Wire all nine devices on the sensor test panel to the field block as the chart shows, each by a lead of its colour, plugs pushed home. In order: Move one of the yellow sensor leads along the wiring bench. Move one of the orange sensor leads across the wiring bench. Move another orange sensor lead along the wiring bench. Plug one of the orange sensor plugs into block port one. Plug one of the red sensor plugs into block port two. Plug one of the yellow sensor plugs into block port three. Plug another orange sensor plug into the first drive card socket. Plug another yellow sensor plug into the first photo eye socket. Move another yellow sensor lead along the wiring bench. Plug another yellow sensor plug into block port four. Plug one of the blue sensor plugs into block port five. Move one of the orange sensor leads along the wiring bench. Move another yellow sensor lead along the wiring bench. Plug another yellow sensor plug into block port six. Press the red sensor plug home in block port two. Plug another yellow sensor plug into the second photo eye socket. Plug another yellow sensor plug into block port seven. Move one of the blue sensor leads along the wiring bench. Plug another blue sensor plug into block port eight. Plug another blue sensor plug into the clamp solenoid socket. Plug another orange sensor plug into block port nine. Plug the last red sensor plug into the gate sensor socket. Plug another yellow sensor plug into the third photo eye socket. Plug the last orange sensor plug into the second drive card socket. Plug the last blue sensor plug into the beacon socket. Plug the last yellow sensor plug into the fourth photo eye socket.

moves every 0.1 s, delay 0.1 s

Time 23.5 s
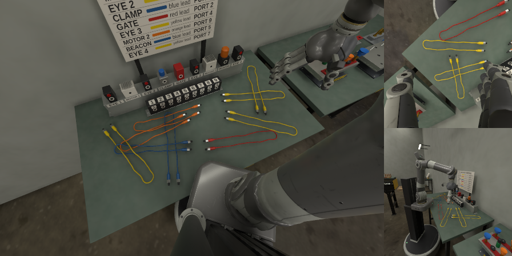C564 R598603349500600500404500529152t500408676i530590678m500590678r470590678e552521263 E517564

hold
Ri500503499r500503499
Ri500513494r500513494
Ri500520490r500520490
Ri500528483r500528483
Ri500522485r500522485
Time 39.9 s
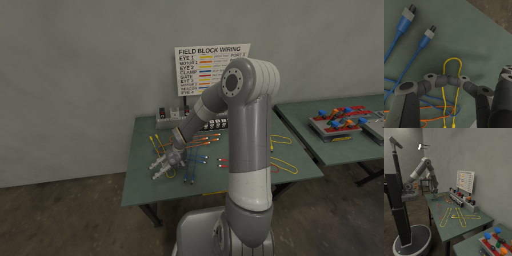C547 R472697355475597494413475457000t500488658i530618663m500506660r470618663e532546327 E492547

Rt500507494i500500499m500488490r500500499
Rt500496499i500505496m500503497r500505496
Rt500489502i500508493m500513501r500508493
Rt500489503i500507494m500514502r500507494
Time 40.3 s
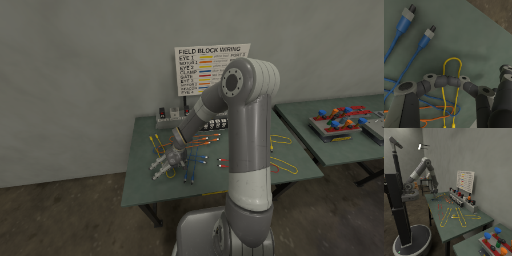C547 R472697355475597494413475457001t500485657i530622660m500510658r470622660e532547327 E492547

Rt500492501
Ri500504496r500504496
Ri500504496r500504496
hold
Ri500504496r500504496
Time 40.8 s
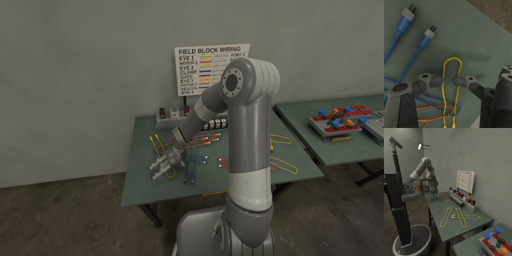C547 R472697355475597494413475457019t500478658i530622660m500520660r470622660e532547327 E492547

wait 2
R500503499501500498500
R500507499502500495500
R499511499503500493500
R499513499504500493500
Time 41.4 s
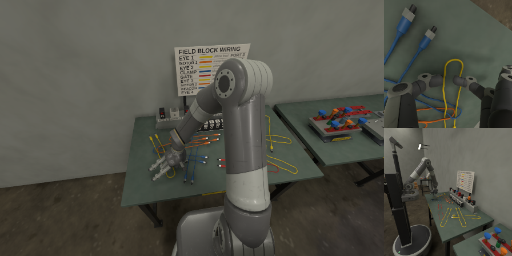C547 R472700355482598496412482456020t500477658i530622660m500520660r470622660e524547326 E492547

R500511499503500495500
R500508499
R500506501
R500504501
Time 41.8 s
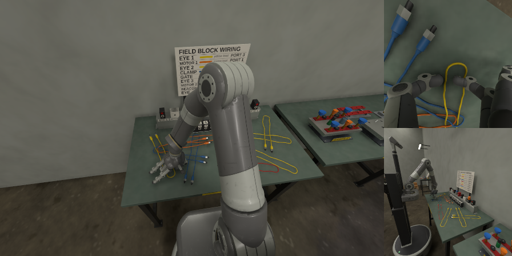C547 R472704354486599498411487456019t500477658i530622660m500520660r470622660e518548326 E492547

hold
hold
Rt500499502
Rt500503502i500503497m500495500r500503497
Rt500504501
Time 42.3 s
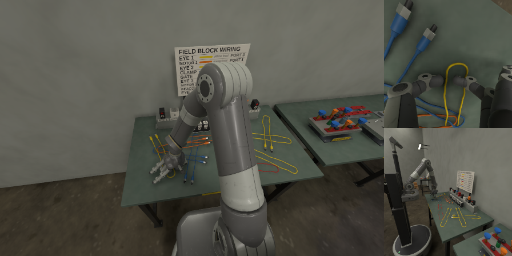C547 R472704355486599499411487456017t500479657i530622660m500520660r470622660e517548326 E492547

Rm500495500
Rt500503501m500495500
Rt500502501m500495500
Rt500503501m500495500
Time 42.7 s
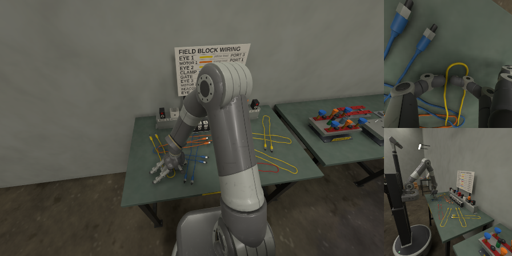C547 R472704355486599499411487456007t500483657i530621660m500513660r470621660e517548326 E492547

Rt500503501m500494500
Rt500503501
Rt500504500
Rt500504500m500494499
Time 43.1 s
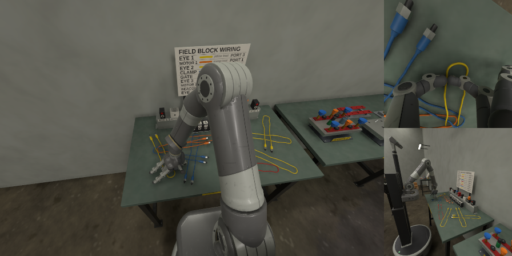C547 R472704355486599499411487456000t500487658i530621660m500508661r470621660e517548326 E492547

Rt500504500
Rt500499500m500498499
R500502499t500505497i500502498m500490494r500502498
Rt500511493i500498501m500481487r500498501
Rt500515491i500495504m500476483r500495504
R500499499499500501500i500494505m500476483r500494505
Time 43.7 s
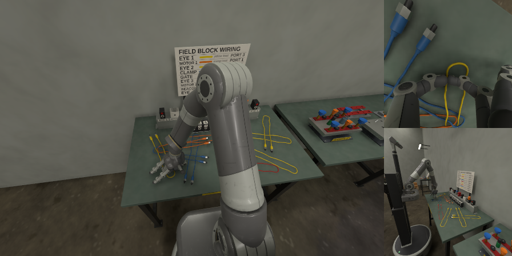C547 R472704355486599499411487456000t500487658i530617664m500507661r470617664e517548326 E492547

R500495499498500503500i500495504r500495504
R500490500497500505500i500496503r500496503
R501486500497500507500t500515490
R500487500497500506500i500497502m500476482r500497502
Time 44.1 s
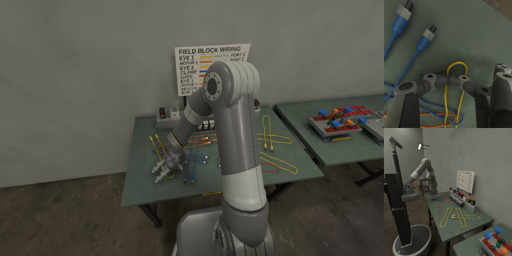C547 R472701354481598496412481456000t500488658i530610669m500507661r470610669e526547327 E492547

R500491500498500504500
R500496501
R500499500499500501500
Ri500499500r500499500
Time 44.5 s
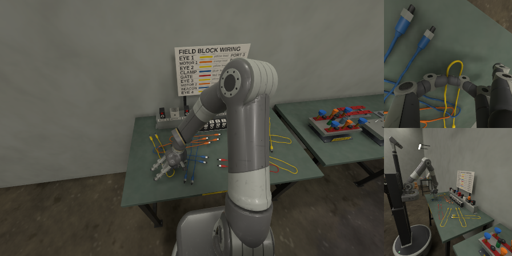C547 R472697355476597494413476457000t500488658i530608670m500507661r470608670e531547327 E492547

hold
Ri500498501r500498501
Ri500495503r500495503
Ri500494503r500494503
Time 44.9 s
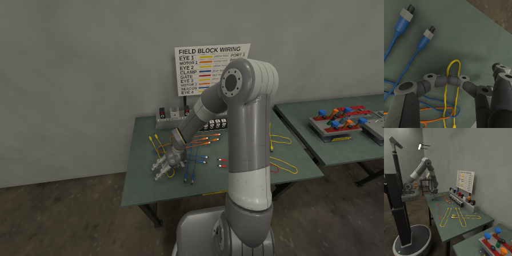C547 R472697354476597493413475457000t500488658i530606671m500507661r470606671e532547327 E492547

R501498500
R501492499i500497501r500497501
R500482498500501500500i500496502r500496502
R500467497500502500500i500496502r500496502
